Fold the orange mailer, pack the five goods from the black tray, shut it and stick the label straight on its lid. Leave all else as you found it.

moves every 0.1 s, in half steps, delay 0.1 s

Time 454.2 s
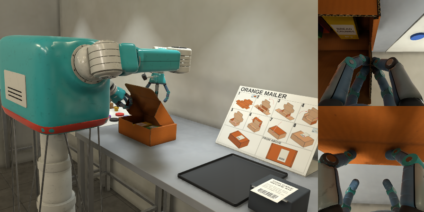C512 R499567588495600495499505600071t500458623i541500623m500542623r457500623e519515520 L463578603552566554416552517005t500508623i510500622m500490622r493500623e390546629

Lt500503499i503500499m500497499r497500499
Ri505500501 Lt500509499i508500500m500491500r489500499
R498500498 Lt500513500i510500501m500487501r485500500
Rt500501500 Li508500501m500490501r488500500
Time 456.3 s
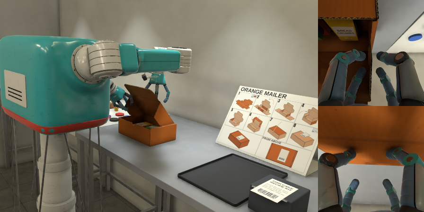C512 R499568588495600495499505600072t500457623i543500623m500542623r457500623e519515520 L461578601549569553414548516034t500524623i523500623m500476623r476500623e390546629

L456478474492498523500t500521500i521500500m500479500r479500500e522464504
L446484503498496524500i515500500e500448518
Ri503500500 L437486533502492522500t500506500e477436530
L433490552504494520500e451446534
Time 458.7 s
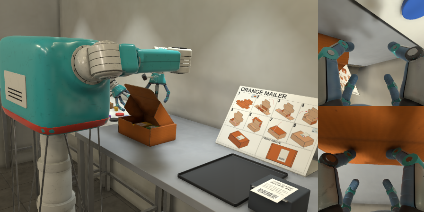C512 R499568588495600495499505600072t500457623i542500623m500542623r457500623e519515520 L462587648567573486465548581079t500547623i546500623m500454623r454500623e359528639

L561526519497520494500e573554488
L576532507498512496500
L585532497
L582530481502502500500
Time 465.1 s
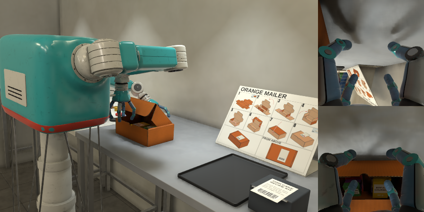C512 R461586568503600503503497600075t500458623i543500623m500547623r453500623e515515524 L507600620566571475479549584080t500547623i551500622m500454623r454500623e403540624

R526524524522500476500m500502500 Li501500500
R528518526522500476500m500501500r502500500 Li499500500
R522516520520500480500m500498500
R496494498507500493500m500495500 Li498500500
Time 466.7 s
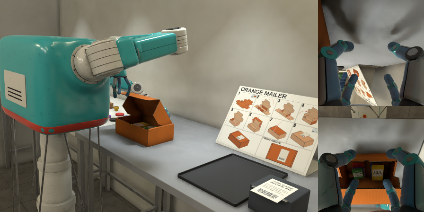C512 R457557565501600500504500600072t500458623i543500623m500543623r457500623e515498522 L507600619566571475478550584079t500547623i547500623m500454623r454500623e403541624

R566500568
R570508570
R567508566
R541506542
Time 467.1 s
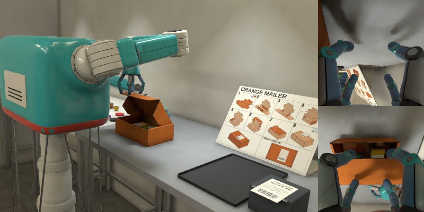C512 R472557579500600499504501600072t500458623i543500623m500543623r457500623e516500522 L507600619566571475478550584079t500547623i547500623m500454623r454500623e403540624

R513500513
hold
hold
hold
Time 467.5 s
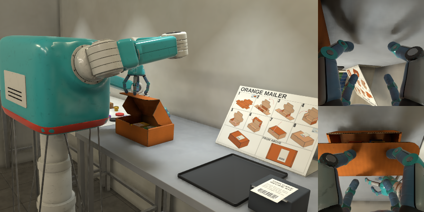C512 R475558583500600499504501600072t500458623i543500623m500543623r457500623e515502523 L507600619566571475478550584079t500547623i547500623m500454623r454500623e403540624

hold
hold
R496496498
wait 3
R498514502506498495500 L492498497500498500500
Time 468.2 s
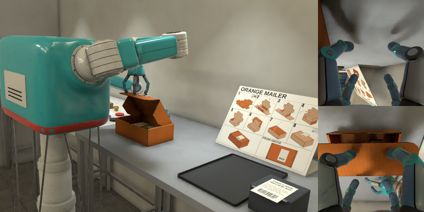C512 R475558583500600500504500600072t500458623i543500623m500543623r457500623e515502523 L507600619566571475478550584079t500547623i547500623m500454623r454500623e403540624

R498532502513496489500 L484498497
R492542497518498481500 L486496499500498500500
R489544491520500478500i499500500 Li501500501
R491546491522500478500e496498504
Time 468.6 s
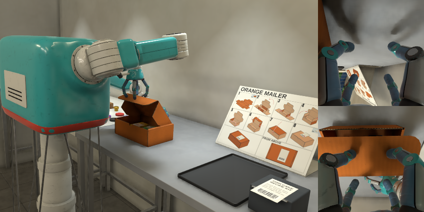C512 R475564583508599508502492600072t500458623i544500623m500543623r457500623e516503523 L505600619566571476477550584079t500547623i546500623m500454623r454500623e401540626

R494546495522500478500e493506507
R498546500518500481500e493516509
R502548502511502487500i498500500e493522509
R502548500509502491500e493526509 Li502500499
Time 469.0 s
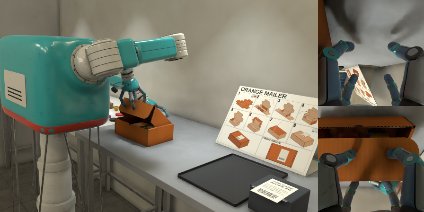C512 R474574582523595522499477597072t500458623i544500623m500543623r457500623e514505524 L505600619566571476477550584080t500547623i546500624m500454623r454500623e401540626

R496544496507500493500e491522509
R487536487506500495500i497500501e491518509
R480530480505502494500 L498498498
R478524478m500498500r502500500
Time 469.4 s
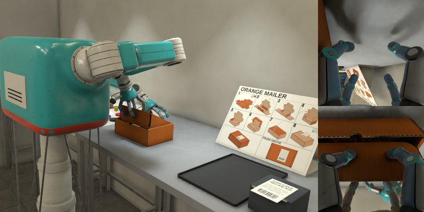C512 R473583581528592528497472596073t500456623i545500623m500543623r456500623e513509526 L505600619566571476477550584080t500547623i546500623m500454623r454500623e401540626

R478526476t500507500i489500499m500489499r511500499
R483526483495500506500t500507499i490500498m500488498r512500498 Li499500500
R489528489491500509500t500499500i502500500m500499500r502500500
R493528493489500511500i506500500m500504500
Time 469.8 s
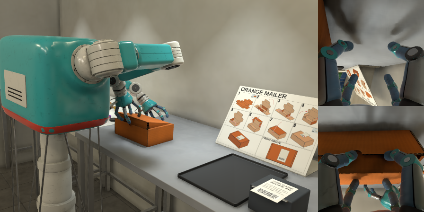C512 R469589578528592528498472596064t500461623i537500623m500539623r460500623e511513527 L505600619566571476477550584080t500547623i548500623m500454623r454500623e401540626

R494526495489500509500m500507501r495500501
R496516496494500505500r496500501
Rm500502500
hold
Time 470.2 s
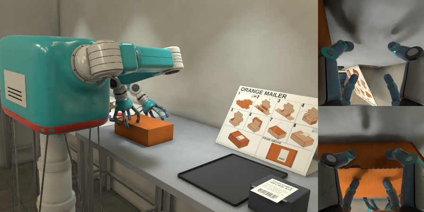C512 R467594576523595522499478598071t500458623i542500623m500543623r458500623e511517527 L505600619566571476477550584080t500547623i547500623m500454623r454500623e401540626

hold
R509466493502502502500m500499500 L492478517t500492500i491500500m500508500r508500500
R519436486504504502500 L485456535500498500500t500488500i488500500m500512500r512500500
R536428477510506505500r501500500 L474438540t500488500i488500500m500512500r512500500
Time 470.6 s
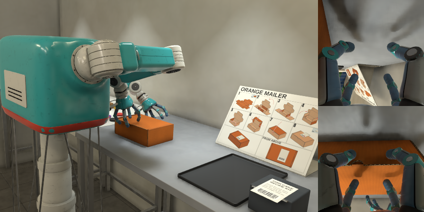C512 R469590576522595522500477597072t500457623i543500623m500543623r456500623e513516526 L504597622566571477476550584073t500543623i543500623m500457623r457500623e401539627

R551442468513510507500 L465432535500498500500t500496499i494500499m500506499r506500499
R572458458519516510500e570474414 L455426532t500484495i477500493m500522493r522500493e451450534
R587472449523518512500e578484392 L447424528t500497499i496500499m500504499r504500499e445446533
R593480444527520512500e577496370 L434432524502500504500t500485495i480500493m500520493r520500493
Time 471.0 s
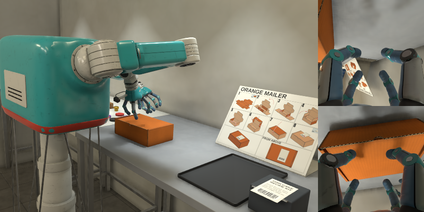C512 R481579569519593531511466594072t500457623i543500623m500543623r457500623e525508513 L496583630567571478475550583042t500528621i527500620m500473621r473500621e392530633

R597482442529522513500e564506359 L422446521501498506500t500505502i507500503m500493503r493500503
R599484442527522512500e551502350 L412466518503498510500
R601484443527520514500 L402480518505500514500
R601484443527520514500 L398488517505500514500
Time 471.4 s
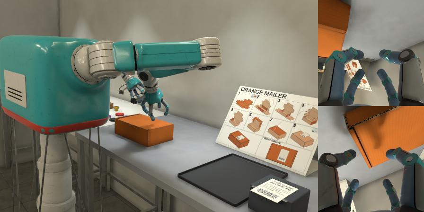C512 R503576557516587547529450582072t500457623i543500623m500543623r457500623e539508483 L478574634563575480471546584045t500530622i528500622m500472622r472500622e377520639

R603488441527522512500 L394494515505498516500
R605490441527522512500 L394492517505498516500
R607494441527520512500 L396492517505500516500
R612498439527520512500 L396492517505500516500e425464489
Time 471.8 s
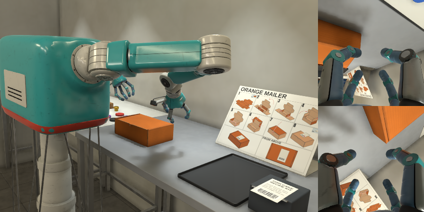C512 R526574545516577561546439565072t500457623i543500623m500543623r457500623e540507451 L456572638554583484465539585050t500532623i531500623m500469623r469500623e359513640

R614502440527520512500e465482413 L396492517505500516500
R616504440525520512500 L396492517505498514500
R615502442525520512500 L396492517505498514500
R616506440525520512500 L394496517505500516500
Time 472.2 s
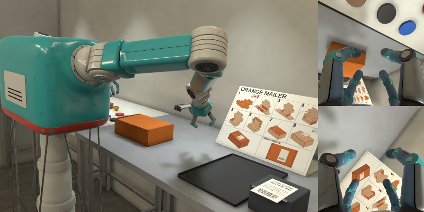C512 R551574532520566572560434544072t500457623i543500623m500543623r457500623e533504431 L433571642544589488460532586050t500532623i531500623m500469623r469500623e343506637

R618504440527520512500 L404492516503500516500
R619504442527518510500 L441494509501498510500
R619504442525518512500 L478498502
R618506440525520514500 L498500500
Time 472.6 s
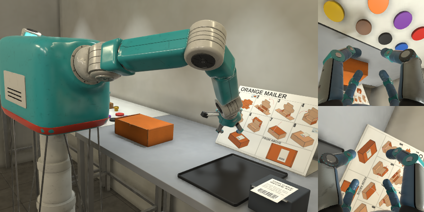C512 R576576519525553581571433522072t500457623i543500623m500543623r457500623e531501429 L417571644536593490457526586050t500532623i531500623m500469623r469500623e331502632

R609506445525520512500
R567502464516512505500
hold
R500496498
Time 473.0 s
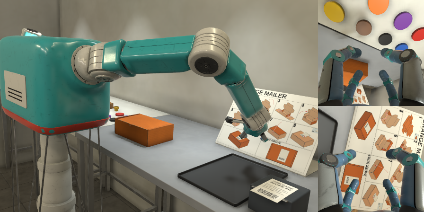C512 R595577510531544585577437505072t500457623i543500623m500543623r457500623e533505433 L417571644536593490457526586050t500532623i531500623m500469623r469500623e331502632

hold
B499500500
B491500500
R498496500 B477500500
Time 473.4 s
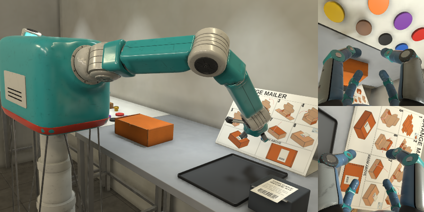C512 R594577510531544584577436505072t500457623i543500623m500543623r457500623e533505433 L417571644536593490457526586050t500532623i531500623m500469623r469500623e331502632

B469500499
B472500497
B484500497
B494500491
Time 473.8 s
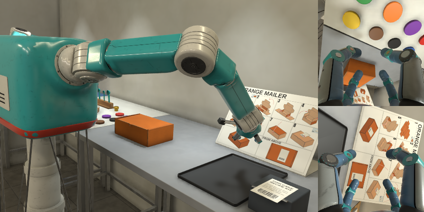C512 R585576501531543585577436505072t500457623i543500623m500543623r457500623e526505425 L407570635537593490457526586050t500532623i531500623m500469623r469500623e323502624

B498501481
R500498496 L502498500 B499500468
B500499457
B500498446
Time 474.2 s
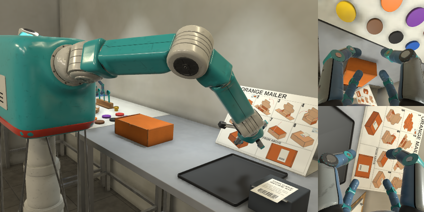C512 R585577489537544582577436500072t500457623i543500623m500543623r457500623e520505418 L417571635535593487463526589050t500532623i531500623m500469623r469500623e329502627

R502502500 L506500501500502500500 B501497434
B501496426
L498496498 B501494426
R500496500 B500491431
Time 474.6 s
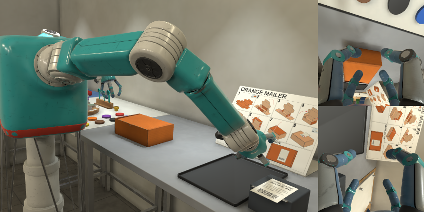C512 R579577453552544573575436485072t500457623i543500623m500543623r457500623e503505398 L443571630532593480482526595050t500532623i531500623m500469623r469500623e353502639

B500489435
B500487441
B501485451
R500498502 B502484462
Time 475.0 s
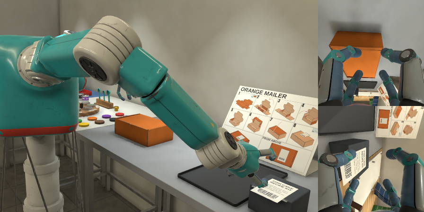C512 R567577422564544563571436471072t500457623i543500623m500543623r457500623e481505381 L465571621528593475499526596050t500532623i531500623m500469623r469500623e380502646

R502498502 B502482476
L498498502 B502482489
R498496502
R496496500 L494496499
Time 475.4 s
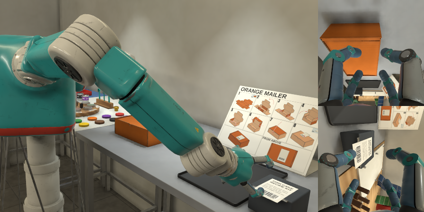C512 R562577414568544559570436467072t500457623i543500623m500543623r457500623e472505376 L472571617526593473505526596050t500532623i531500623m500469623r469500623e390502648

hold
hold
R500502500502500498500t500501500i499500500m500499500r501500500 B500500500
R504522500509500491500t500505500i495500500m500495500r505500500
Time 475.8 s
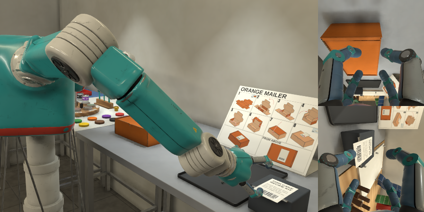C512 R562577413568544559570436467072t500457623i543500623m500543623r457500623e471505376 L472571617526593473505526596050t500532623i531500623m500469623r469500623e391502648

R505546494516500481500
R514560499520500476500t500505500i495500500m500495500r505500500 L498496500
R520562502522500474500t500505500i495500500m500495500r505500500 L500500502
R518552504520500476500t500505500i495500500m500495500r506500500
